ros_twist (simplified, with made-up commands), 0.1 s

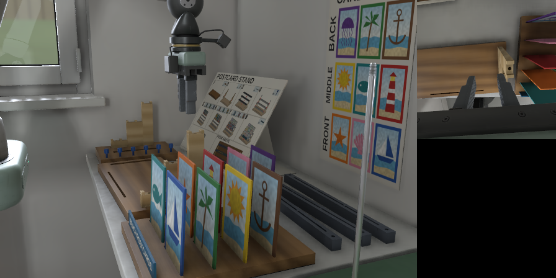R 493 -122 220, 0 0 -100, 5 -100 0, 34. Base. Camera 223 -973 348, 34 91 -22, 94 -35 0

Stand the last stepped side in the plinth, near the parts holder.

twist: {linear: {x: 0.006, y: 0.231, z: 0.026}, angular: {x: 0.00, y: 0.00, z: -0.04}}
gripper: {position: 0.034}
cmd_vel: {linear: {x: 0.000, y: 0.000}, angular: {z: 0.00}}
